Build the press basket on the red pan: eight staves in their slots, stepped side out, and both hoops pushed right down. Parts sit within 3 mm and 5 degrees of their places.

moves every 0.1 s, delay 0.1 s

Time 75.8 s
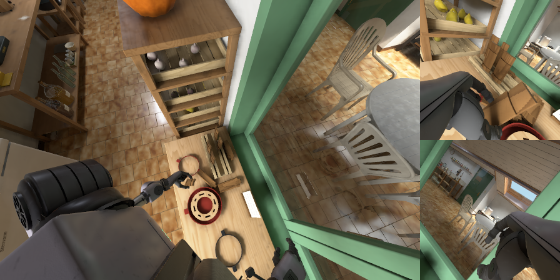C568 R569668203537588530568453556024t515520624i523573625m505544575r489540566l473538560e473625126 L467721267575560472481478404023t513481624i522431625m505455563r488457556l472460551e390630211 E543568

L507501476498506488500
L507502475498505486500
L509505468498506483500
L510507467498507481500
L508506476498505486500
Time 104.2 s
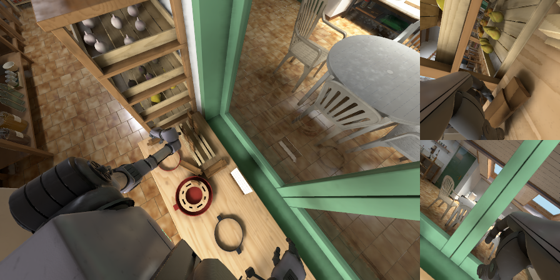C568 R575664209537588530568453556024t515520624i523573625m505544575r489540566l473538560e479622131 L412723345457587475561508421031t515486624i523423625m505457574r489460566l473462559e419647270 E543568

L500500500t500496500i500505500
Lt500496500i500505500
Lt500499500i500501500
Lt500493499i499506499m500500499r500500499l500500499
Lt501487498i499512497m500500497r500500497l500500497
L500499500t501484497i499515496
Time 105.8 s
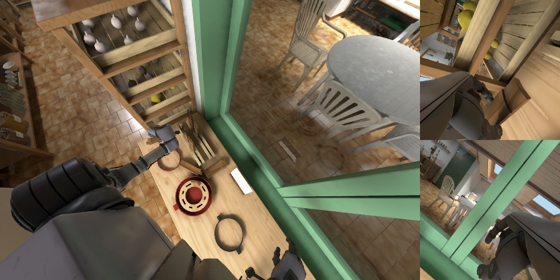C568 R575664209537588530568453556024t515520624i523573625m505544575r489540566l473538560e479622131 L420707339467591476553497415023t514481624i523430625m505457565r488459557l473461553e405643262 E543568

L535491463489516477500
L537491462487517477500t503484497m500499499r500499499l500499499
L537492463486516479500
L537493463484516480500
L536494463483516481500
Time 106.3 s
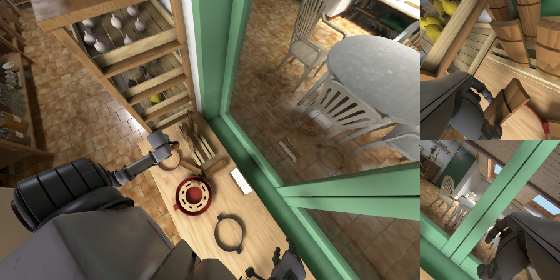C568 R575664209537588530568453556024t515520624i523573625m505544575r489540566l473538560e479622131 L440702318496593462517464408023t514481624i523430625m505455563r488457555l472460551e392635253 E543568

L532495466483514484500
L528497470485513487500
L520499479489509490500
L511500488493505494500
L504500496
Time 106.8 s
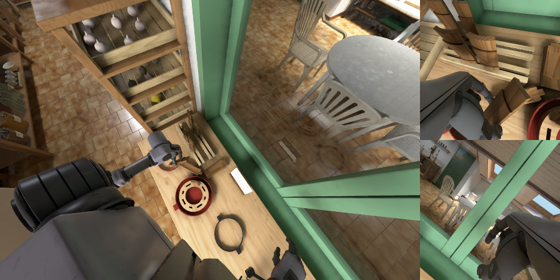C568 R575664209537588530568453556024t515520624i523573625m505544575r489540566l473538560e479622131 L457699300507579439482440422024t514481624i523430625m505455563r488457555l472460551e391635252 E543568

hold
L500501500499500499500
hold
hold
B500500501
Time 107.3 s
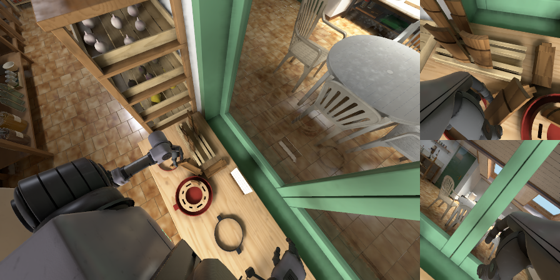C568 R575664209537588530568453556024t515520624i523573625m505544575r489540566l473538560e479622131 L458699299508576436479438424024t514481624i523430625m505455563r488457555l472460551e391635253 E543568

B500500508
B500500520
B500500535
B500500548
B500500559
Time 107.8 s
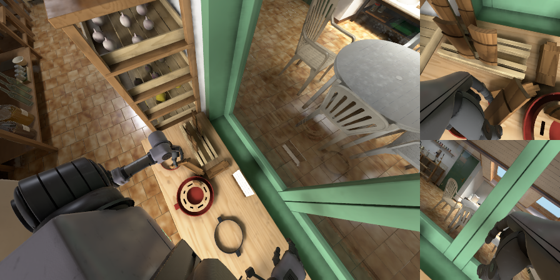C568 R568666208537588530568453556024t515520624i523573625m505544575r489540566l473538560e472623130 L451700298508576436479438424024t514481624i523430625m505455563r488457555l472460551e384636252 E543568

B500500567
B500500572
B500500574
B500500569
Lt504484497 B500500564
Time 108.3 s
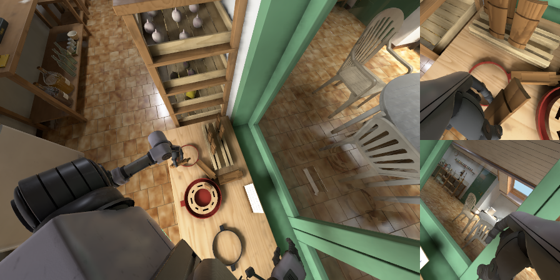C568 R569666210536588530568453557024t515520624i523573625m505544575r489540566l473538560e474624131 L450701298509576436480438424024t514481624i523430625m505455563r488457555l472460551e384637252 E543568

B500500556
B500500547
L500499500500500501500 B500500533
B500500519
hold
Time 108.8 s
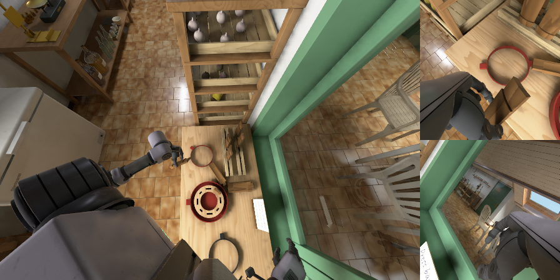C568 R570666207537588529569453555024t515520624i523573625m505544575r489540566l473538560e473624131 L453701299507576436479438424024t516481624i523430625m505455563r488457555l472460551e386637254 E543568

hold
L502498495501500498500 B500500500
L506496489502500494500
L513494476503501487500
L522492464505502480500
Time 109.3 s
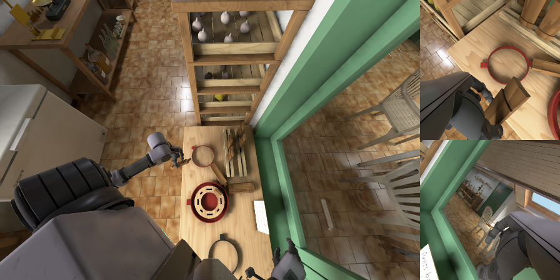C568 R570666206537588529569453554024t515520624i523573625m505544575r489540566l473538560e472624131 L456700297509577437476440423024t516481624i523430625m505455563r488457555l472460551e386636252 E543568

L528492456505501476500
L532493453505501473500
L535495452504501471500
L535498453503501471500
L533503459502501473500
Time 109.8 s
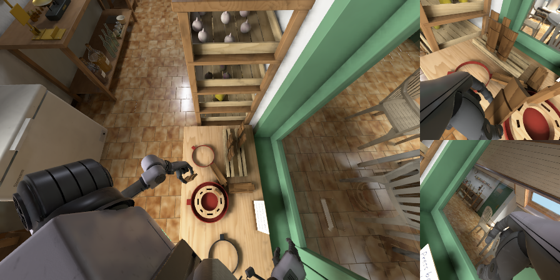C568 R570666206537588529569453554024t515520624i523573625m505544575r489540566l473538560e472624131 L472696274541571443451464421024t516481624i523430625m505455563r488457555l472460551e388630222 E543568

L528506469501501476500
L519506481500501483500
L510505491499501490500
L504503497
hold
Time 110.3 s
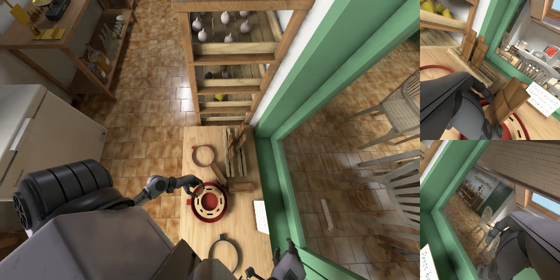C568 R570666206537588529569453554024t515520624i523573625m505544575r489540566l473538560e472624131 L485697259563552443441485421024t516481624i523430625m505455563r488457555l472460551e394630214 E543568

hold
L500501499
L500503500500500499500
L500504500501500499500t502484497
L499505500501501499500
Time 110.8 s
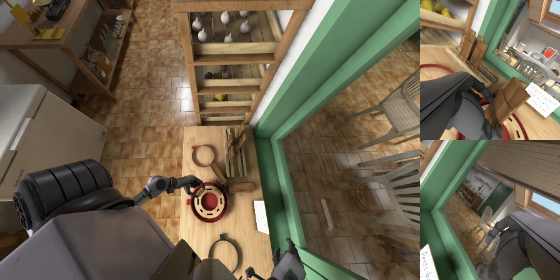C568 R570666206537588529569453554024t515520624i523573625m505544575r489540566l473538560e472624131 L486699259564551442440486421024t516481624i523430625m505455563r488457555l472460551e394630215 E543568

L500505500501501499500
L500506500
L500505500
L500503500
L500503500
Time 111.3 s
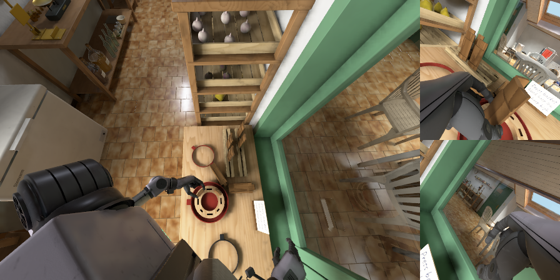C568 R570666206537588529569453554024t515520624i523573625m505544575r489540566l473538560e472624131 L485701259564551442439487422024t515481624i523430625m505455563r488457555l472460551e394631216 E543568

L500503500
L500502500
L500501500
L500502500
hold
